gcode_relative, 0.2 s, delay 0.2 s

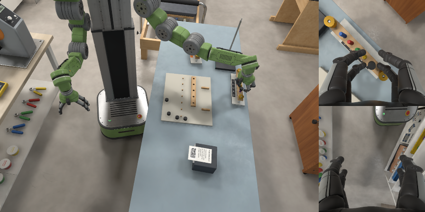R 423 -263 62, 0 0 -100, 0 100 0, 126, tips 18 -74 147, 18 74 147, -18 74 147, -18 -74 147. L 439 738 102, -15 31 -94, 91 42 0, 28, tips 18 22 147, 18 -22 147, -18 -21 147, -18 21 147. Base. Camera 1224 15 1143, -56 15 -82, 19 98 5

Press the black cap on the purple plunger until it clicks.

T2 G91 G1 X-0.1 Y-0.3 Z3.7 A0.0 B0.0 C0.0 S16.3
T2 M100 (thumb) 0.0 -0.1 -1.0
T2 M100 (index) 0.0 -0.2 -0.1
T2 M100 (middle) 0.0 0.1 -0.1
T2 M100 (ring) 0.0 0.2 -0.1
